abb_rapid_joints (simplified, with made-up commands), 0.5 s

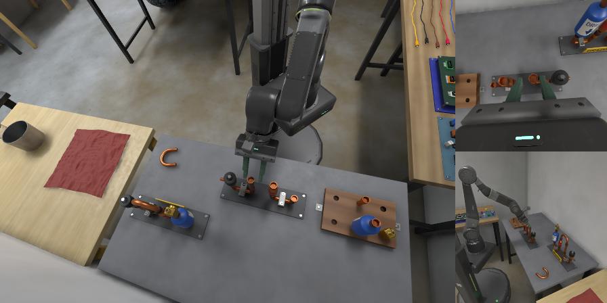R joints 53 17 106 4 25 -6, 297 -414 983, 35 -42 -84, -76 -65 0, 36. Torso joints 403. Base. Camera 487 -522 1592, -44 13 -89, 54 83 -14
MoveAbsJ [53.0,16.7,105.7,3.8,24.5,-6.4], v10, fine, tool0;
g_MoveTo 35.7;
Set_torso [402.8];
Set_base [0.0,0.0,0.0];

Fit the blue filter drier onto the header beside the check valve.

MoveAbsJ [40.1,12.3,109.3,-7.2,23.3,10.8], v200, fine, tool0;
g_MoveTo 43.7;
Set_base [0.1,0.0,0.0];
